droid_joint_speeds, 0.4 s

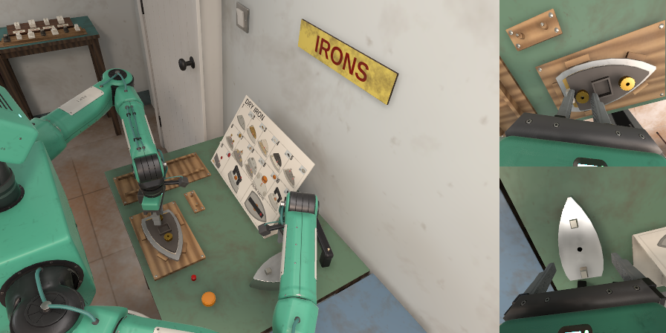R joints 81 40 -81 92 -97 93 58, 637 -219 71, 1 0 -100, 12 99 1, 110. L joints 92 38 -103 136 82 -82 -112, 367 120 48, 1 1 -100, -51 -86 -1, 33. Torso joints 579. Base. Camera 201 -642 936, 41 62 -67, 85 -52 4

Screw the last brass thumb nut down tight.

[0.00, 0.00, 0.00, 0.00, 0.00, 0.00, 0.00, 0.00, -0.09, 0.01, 0.10, 0.00, -0.01, -0.09, 2.20, 0.70, -0.001, 0.000, 0.000, 0.000]
